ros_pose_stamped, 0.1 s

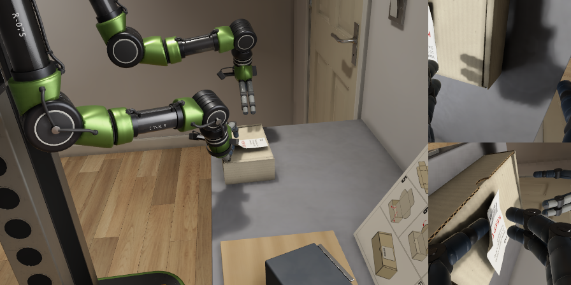R 442 67 882, 32 82 -47, 17 44 88, 18, tips 0 -20 146, 12 15 147, -12 15 146. L 515 250 895, -1 -33 -94, 2 94 -33, 126, tips 0 75 145, 12 -74 146, -12 -74 147. Base. Camera 352 -941 1423, 4 88 -47, 99 -9 -9
right_pose: {position: {x: 0.4419, y: 0.0673, z: 0.8822}, orientation: {x: 0.157, y: 0.843, z: 0.505, w: 0.097}}
right_gripper: {position: 0.0180}
right_thumb: {thumb_x: 0.0000, thumb_y: -0.0199, thumb_z: 0.1462}
right_index: {index_x: 0.0115, index_y: 0.0153, index_z: 0.1468}
right_middle: {middle_x: -0.0115, middle_y: 0.0152, middle_z: 0.1463}
left_pose: {position: {x: 0.5151, y: 0.2501, z: 0.8953}, orientation: {x: -0.012, y: -0.986, z: 0.168, w: 0.004}}
left_gripper: {position: 0.1261}
left_thumb: {thumb_x: 0.0000, thumb_y: 0.0750, thumb_z: 0.1452}
left_index: {index_x: 0.0115, index_y: -0.0738, index_z: 0.1464}
left_middle: {middle_x: -0.0115, middle_y: -0.0742, middle_z: 0.1468}
base: {forward: 0.0000, left: 0.0000, turn_left: 0.000}

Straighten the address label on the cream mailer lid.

right_pose: {position: {x: 0.4419, y: 0.0672, z: 0.8822}, orientation: {x: 0.157, y: 0.843, z: 0.505, w: 0.097}}
right_gripper: {position: 0.0166}
right_thumb: {thumb_x: 0.0000, thumb_y: -0.0182, thumb_z: 0.1459}
right_index: {index_x: 0.0115, index_y: 0.0152, index_z: 0.1468}
right_middle: {middle_x: -0.0115, middle_y: 0.0153, middle_z: 0.1463}
left_pose: {position: {x: 0.5145, y: 0.2283, z: 0.8880}, orientation: {x: -0.012, y: -0.986, z: 0.168, w: 0.004}}
left_index: {index_x: 0.0115, index_y: -0.0745, index_z: 0.1462}
left_middle: {middle_x: -0.0115, middle_y: -0.0739, middle_z: 0.1461}
base: {forward: -0.0001, left: 0.0000, turn_left: 0.000}
